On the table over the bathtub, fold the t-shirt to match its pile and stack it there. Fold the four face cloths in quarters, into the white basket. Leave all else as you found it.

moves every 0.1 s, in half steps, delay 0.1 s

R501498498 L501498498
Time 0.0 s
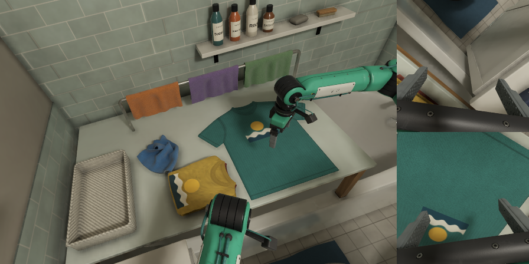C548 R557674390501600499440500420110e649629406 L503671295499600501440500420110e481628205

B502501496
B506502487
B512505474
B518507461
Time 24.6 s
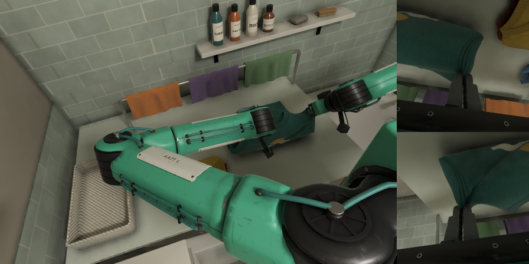C548 R591668407483582554405500470004e688597395 L521665386484583554404500470004e449598319

R517552448491500496500 L517550448490500498500
R517552448491500496500 L516550446491500496500
R517552448490500498500 L516550446491500496500
R517550448490500498500 L517550448490502498500e506526496
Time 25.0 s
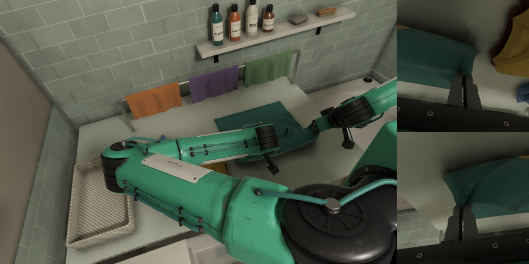C548 R595681395485587547405500470004e688604393 L525678374486587547405501470004e449605317

R519552449490500498500e496524494 L517550448490502498500e510524498
R519552449489500495500e494524493 L517550448490500498500e507528494
R516552450489498495500e495528491 L518552447488500497500e508530493
R514550449488498497500 L517550448488500497500e508530493
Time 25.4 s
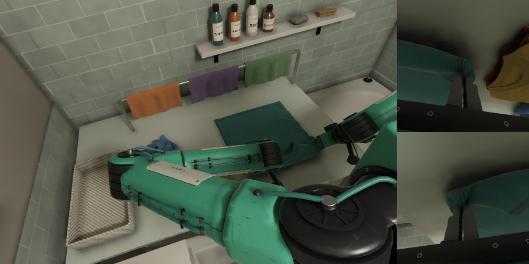C548 R598691385488590541405501470004e687610391 L528688364488590541404500471004e451611315

R512538459492500498500 L513538458493500497500e507522494
R511526472495500497500 L509524471495500497500
R507514485 L505512485
L503504495
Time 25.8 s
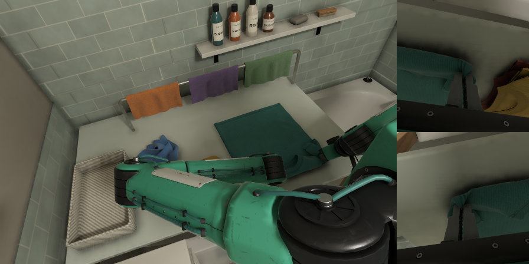C548 R600699378489593536405500470004e687614390 L531696357490593536404500471004e452615314

hold
hold
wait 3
R500498500
hold
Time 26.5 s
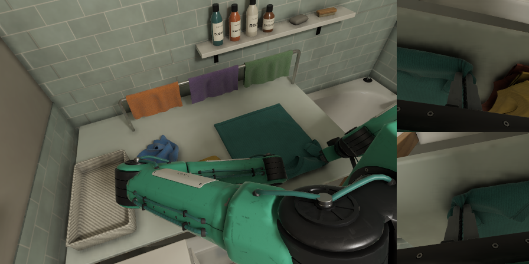C548 R600699378489593536405500470004e687614390 L531696357490593535404500471004e452615314

hold
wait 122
R502496490 L502496490
R506494483502500501500 L506494483502500501500
R508494473504500502500 L507494475504500502500
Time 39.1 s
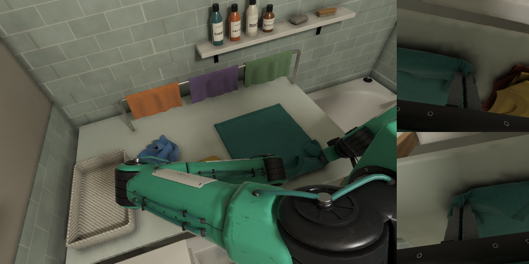C548 R600698377489592537405500470004e687614389 L531696355489593536404500471004e452615314

R512494464504500502500 L510496469505500503500
R513496462504500502500 L511498466505498503500
R510498463504500502500 L512498464505500503500
R510504463504500502500e475496511 L511502466504500502500e506514496
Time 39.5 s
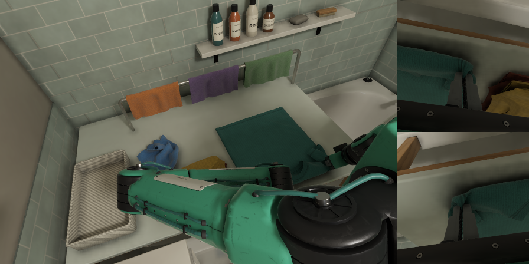C548 R603698369488591539405500470004e688617387 L533695348488591540405500470004e453619311

R508508464504500502500e426452547 L511508467504500502500e506514496
R505508474504500500500e398430559 L508510473504500502500e506514496
R505506485e406436547 L504506482
R506502492e447462524 L501502489502500501500
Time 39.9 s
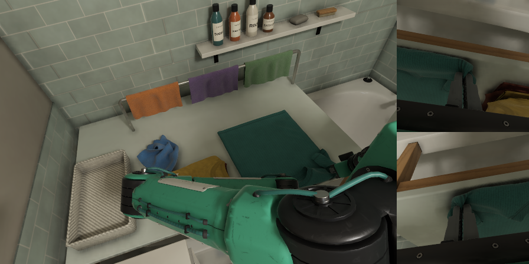C548 R604700363487590542405500470004e671607397 L535697343487590542405500470004e454622311

Re481486507
L503498497
hold
hold
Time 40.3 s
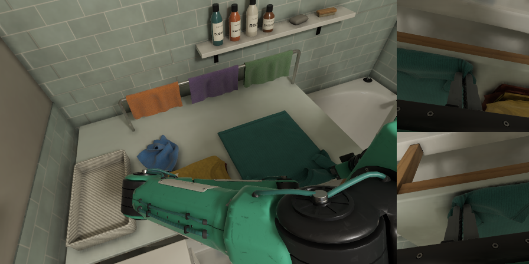C548 R605700363487590541405500470004e669605398 L535697342487590542405500470004e454622310

hold
hold
L500500500
hold
L500498500
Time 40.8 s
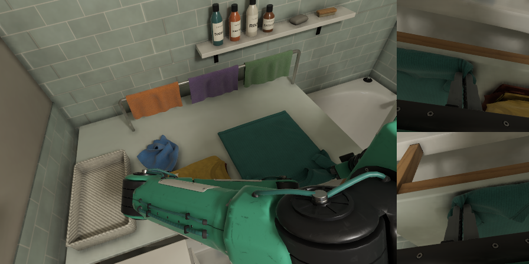C548 R605700363487590541405500470004e669605398 L535697343487590542405500470004e454622310

hold
hold
R501500498502500501512 L501500498500500500512
hold
hold
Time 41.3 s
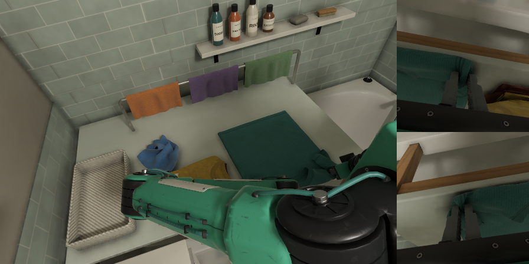C548 R605700363487590542404500470016e669605398 L535697343487590542405500470016e454622310

L501498498
R501498498500500500527 L501498498500500500527
R502494496 L500494496
R503488493500500500513 L502488490500500500513
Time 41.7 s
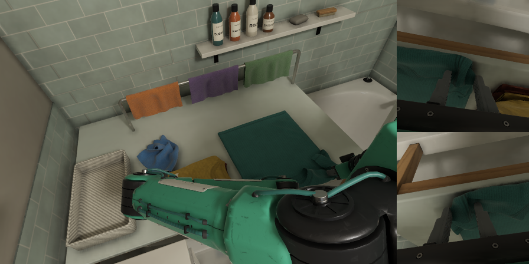C548 R605699363487590542404500470043e669605398 L535697343487590542405500470043e454622310

R507470479 L508470477
R510454469498500499500 L512452468498500499500
R510444469490500498500e516478503 L510442469492500498500e492480507
R509440476485500495500e538476500 L506438477485500495500e490466513
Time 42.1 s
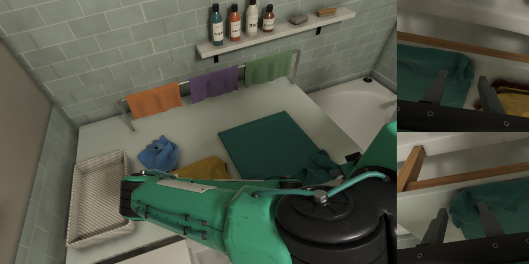C548 R606691358488591539405500470049e671602399 L536688337488591539405500470049e453620310

R508438482481500493500e537466501 L508436484479500493500e488460512
R505440485481500493500 L506438487479500493500e489462510
R502452490486500496500 L504452491485500495500e491468511
R501466494490500498500 L501468494490500498500
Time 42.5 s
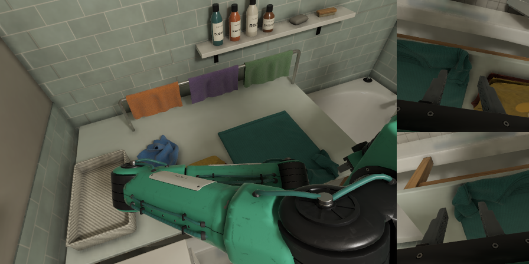C548 R607678355492596526405500470049e676594399 L537675334492596526405500470049e450613313

L501484498
R501494498
hold
hold
R486498516500500500505 L508498506498500499505
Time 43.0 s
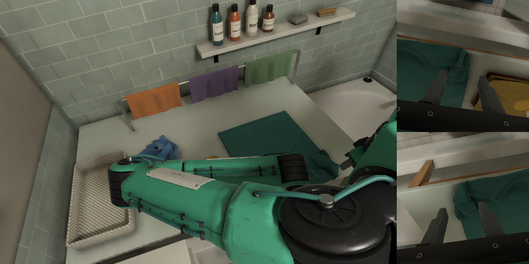C548 R607676355492596525405500470049e677592399 L537674334492597525405500470049e450612313

R469496534500500500511 L515496516496500498511
R453494553502500501500 L521494527495500497500
R443490566502500501507 L525494531495500497507
R439490571 L528494535494500499500
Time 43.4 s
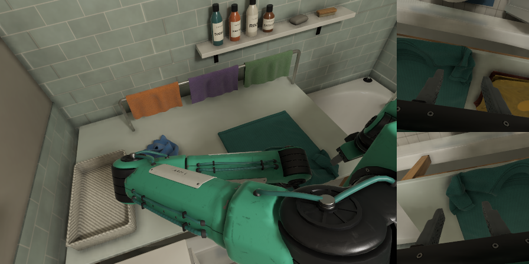C548 R600676364492596526405500470067e673588401 L541673339494597521405500470067e453612319

R439490571502500501507 L528494535492500498507
R439490571 L528494535493500497500
R440488569502500501506 L529494533493500497506e524492535
R440488569502500501500 L529494533493500497500
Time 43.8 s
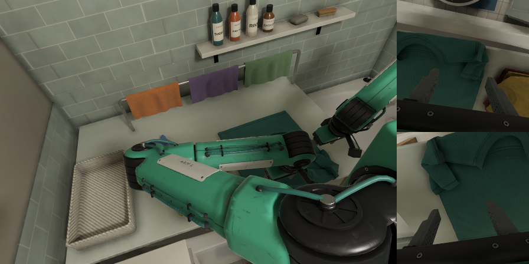C548 R585674382492596526405500470080e667583403 L548672348495599515405500470080e459611327

R440490569504500502507e460482506 L528492535495500497507
R439490571 L528494535495500497500
R440490569502500501507 L528494535492500498507
R440490569 L528494535492500498500
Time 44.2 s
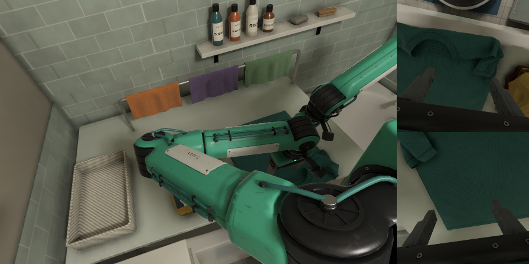C548 R571672398492596527404500470094e658580404 L554671356497599510405500470094e465611333

R441488572502500501506 L528494535495500497506
R441490572 L529494533495500497500
R440490569504500502507 L529492533493500497507
R440490569 L526492534493500497500
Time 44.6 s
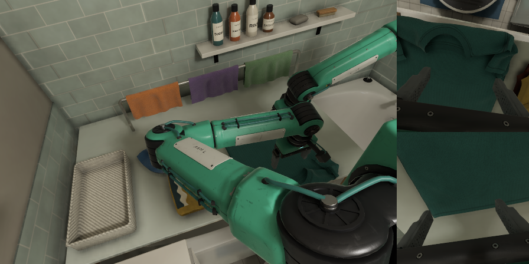C548 R560671412492596528404500470107e648580404 L559670362498600505405500470107e471611339

R441490565502500501503 L526494534495500497503
R453490553502500501500 L523496526496500498500
R468492536 L517496516496500498500
R486496516 L508496506
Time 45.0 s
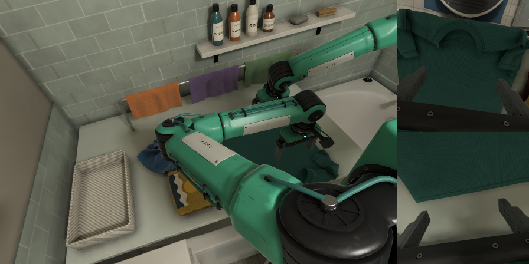C548 R548669425491595529404500470110e639581403 L564669369500600500405500470110e476611343

hold
R501498498
hold
L501500498
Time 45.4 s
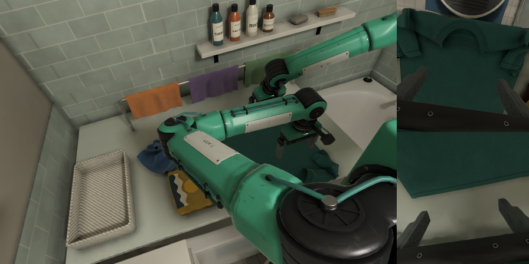C548 R547669427491595529404500470110e639581403 L565669370500600500405500470110e476611343

R501506498e496508500 L501508498e500502504
R502520496e496522500 L501522498e500516504
R502536496e496540498 L501536498e501536503
R501548498e496552498 L501546498e501546498
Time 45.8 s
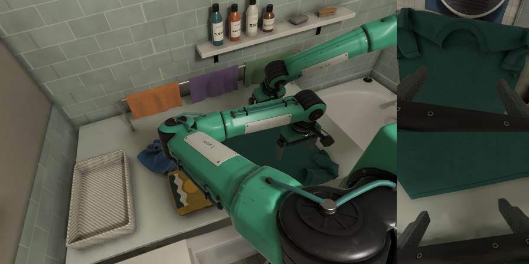C548 R547672427491595529404500470110e639585403 L565673370500600500405500470110e476614343

R501550498e495552497 L501550498e501548498
R501544498e496548498 L501546498e500544500
R501544498e496548498 L501546498e502546501
R501542498e498548499 L501542498e500544500
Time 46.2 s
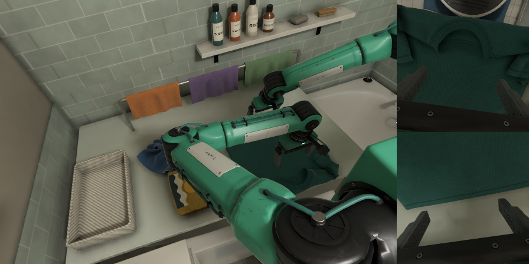C548 R547685427491595529404500470110e638596403 L565685370500600500405500470110e476625343

R501542498e498548499 L501540498e500544500
R503540499e498546499 L501538498e500544500
R503530497e500540500 L501532498e499538502
R501514498e500526500 L501516498e499524502
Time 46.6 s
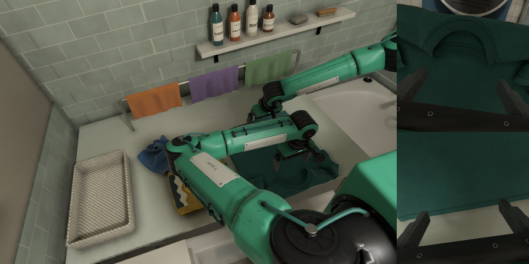C548 R547694427491595529404500470110e639605403 L565693370500600500405500470110e476634343

hold
hold
hold
hold
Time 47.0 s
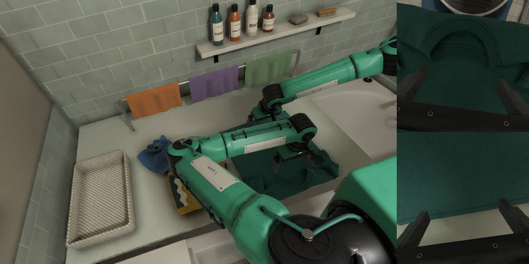C548 R547694427491595529404500470110e639606403 L565694370500600500405500470110e476635343

R501502498 L501502498
R501508498 L501508498
R500518500 L501514498
R499528502 L501522498
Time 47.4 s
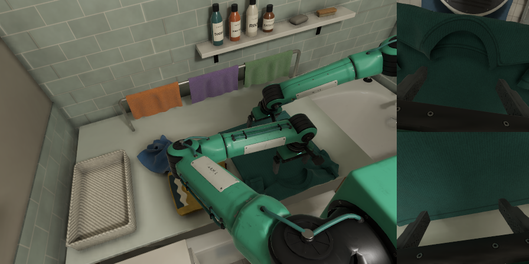C548 R547695427491595529404500470110e638607403 L565695370500600500405500470110e476636343

R499534502 L501526498
R501528503 L501524498
R502520501 L501516498
R500508500
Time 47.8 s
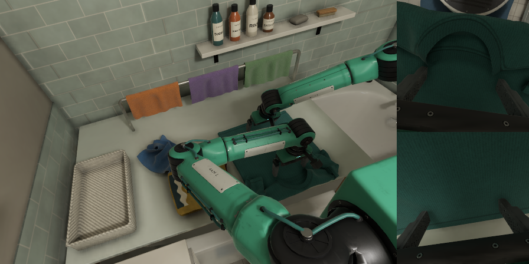C548 R547702428491595529404500471110e637611403 L565700370500600500405500470110e477638342

L501500498
hold
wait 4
L502498496
hold
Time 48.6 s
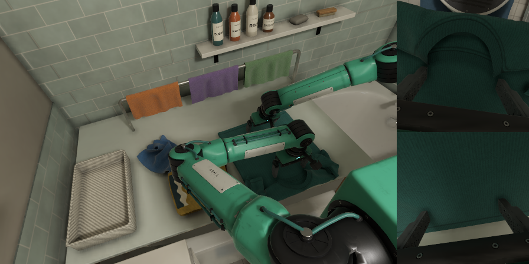C548 R547703428491595529404500470110e637611402 L565701370500600500405500470110e477638342

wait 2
L503500499
L503504499
L501508498
L499510497499502502500
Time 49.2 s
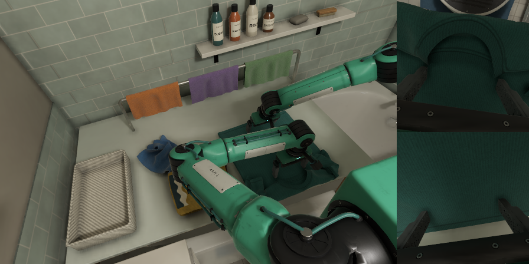C548 R547703428491595529404500470110e637611402 L565701370500600500405500470110e477639342

L499510497
L501508498
L501508498
L501510498
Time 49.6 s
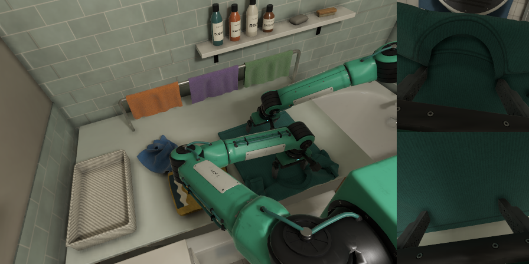C548 R547703428491595529404500470110e637611402 L565704370499600499404499471110e477640342

L501498498
hold
hold
hold
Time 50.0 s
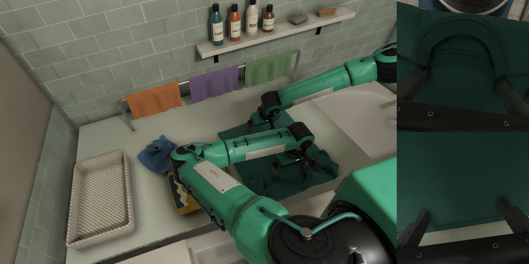C548 R547703428491595529404500470110e637611402 L565704370499600499404499471110e477640342

hold
hold
R501504498 L501496498503500499500
R501512498 L501494498
hold
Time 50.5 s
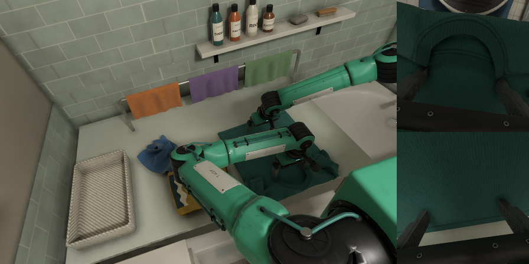C548 R547704428491595529404500470110e636612402 L565703370500600500404500471110e477640342

hold
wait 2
R501500498
R501502498
R500504500
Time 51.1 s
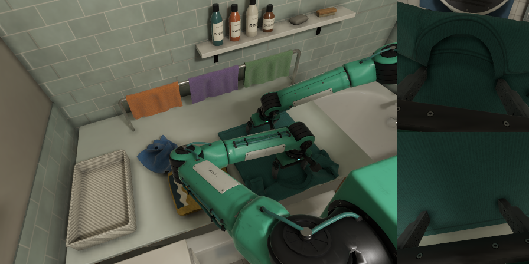C548 R547705428491595529404500471110e636612402 L565703370500600500404500471110e477640342

R500506500
hold
hold
hold
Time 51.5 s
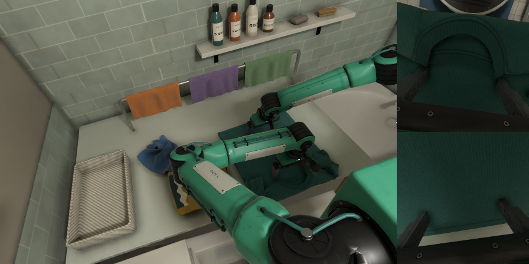C548 R547705428491595529404500470110e636613402 L565703370500600500404500471110e477640342

hold
R501504503
R498504508
R496504514
R493502519
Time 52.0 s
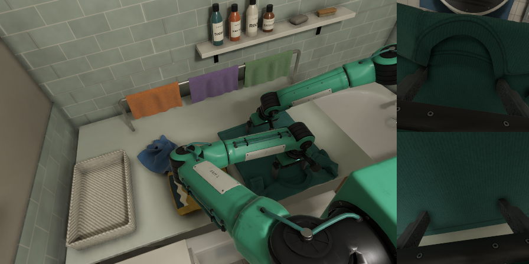C548 R546705430491595529404500470110e635613402 L565703370500600500404500471110e477640342

R494500523
R493500525
R493498525
R493496525
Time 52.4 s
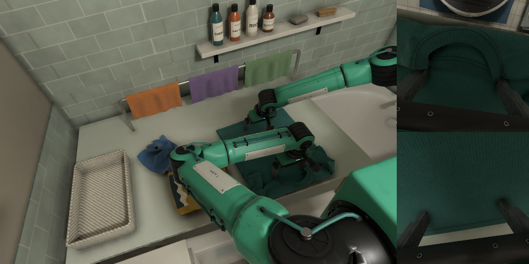C548 R544705436491595529404500470110e633614402 L565703370500600500404500471110e477640342

R493498525
R494498523
R494496523
R494496523
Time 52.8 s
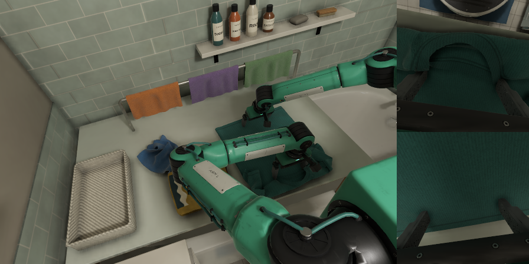C548 R543705441491595529404500470110e631615401 L565703370500600500404500471110e477640342

R493496521
R495498515
R498500508
hold
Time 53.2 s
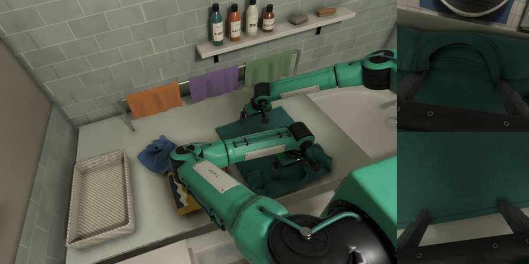C548 R542705444491595529404500470110e629616400 L565703370500600500404500471110e477640342

hold
hold
R500500500
R500502500
R501502498
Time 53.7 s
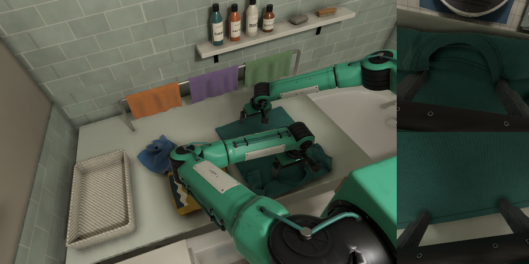C548 R541705445491595529404500470110e628616400 L565703370500600500404500471110e477640342

R503502499
R502504501
hold
L503498495
L504498486
R503506499 L508500477
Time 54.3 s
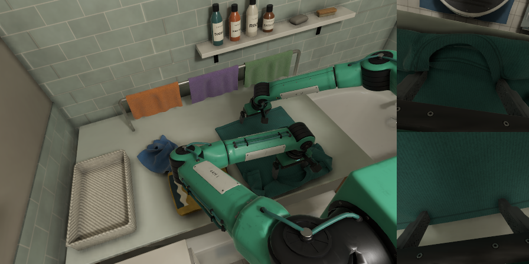C548 R541705445491595529404500470110e628616400 L565703368500600500404500471110e477640342

L509500471
L510498469
L510498469500498500500
L512498470
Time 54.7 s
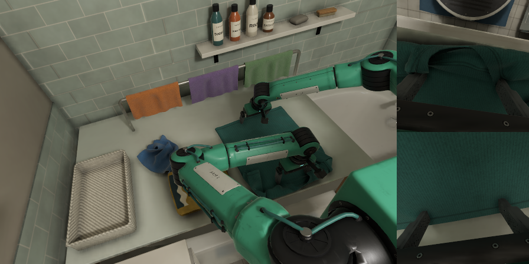C548 R541705445491595529404500470110e628616400 L567703362500600501405500470110e477642341

L512498470
L510498469
L510498469
L512500470498500499500
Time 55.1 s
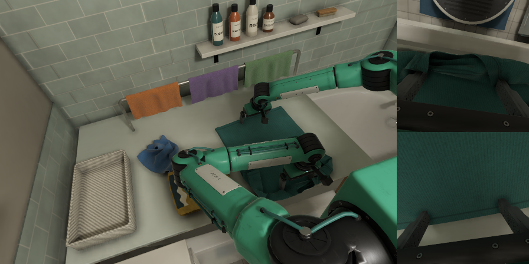C548 R541705445491595529404500470110e628616400 L569703356500600501405500470110e478644340

L512500470e504502502
L507500475
L507498481
L505498489
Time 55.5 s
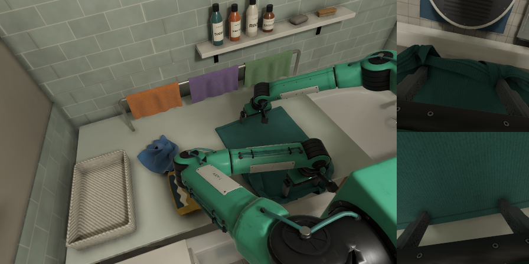C548 R541705445491595529404500470110e628616400 L571703350500600500405500470110e479645340

hold
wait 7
R502506501
R500506504
R498506508
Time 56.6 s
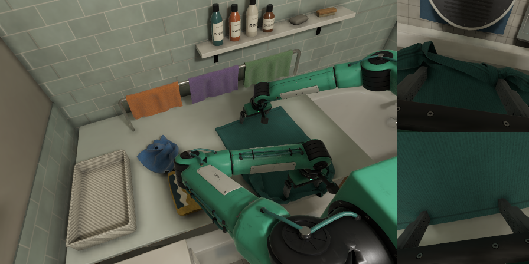C548 R541705445491595529404500470110e628616400 L571703350500600500405500470110e479645340

R497506512
R498504514
R497504516
R496504514
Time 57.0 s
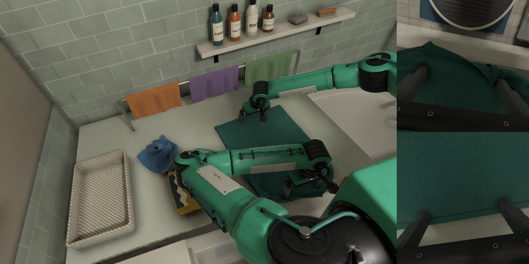C548 R540705449491595529404500471110e626617399 L571703350500600500405500470110e479645340

R496502514
R495502515
R497502516
R498502514
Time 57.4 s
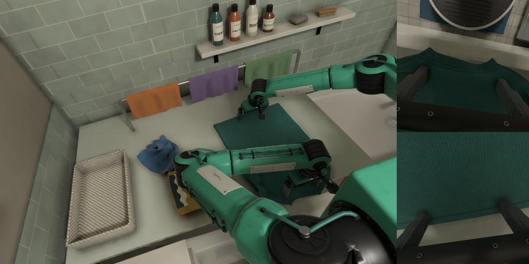C548 R539705452491595529404500470110e624618399 L571703350500600500405500470110e479645340

R496502514
R496502514
R495502515
R495502515
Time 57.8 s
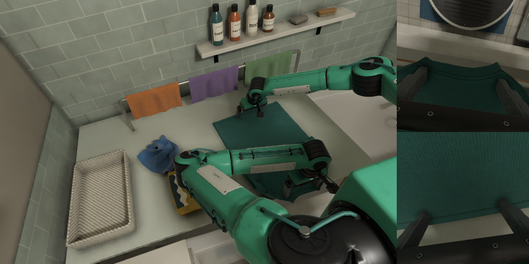C548 R538705455491595529404500471110e621619398 L571703350500600500405500470110e479645340

R496502514
R498502514
R497502516
R495502515
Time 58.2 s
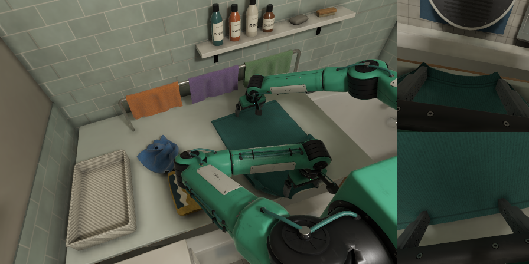C548 R537705459491595529404500471110e617621396 L571703350500600500405500470110e479645340

R496500514
R496502514
R496502514
R497502512
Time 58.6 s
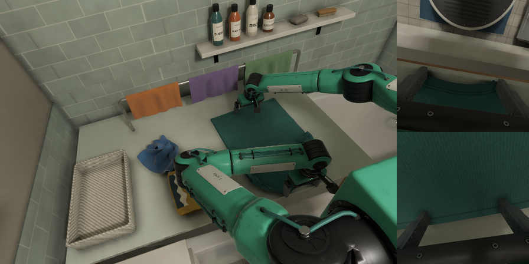C548 R536705462491595529404500470110e613622394 L571703350500600500405500470110e479645340

R499502511
R499502506
R501502503
hold
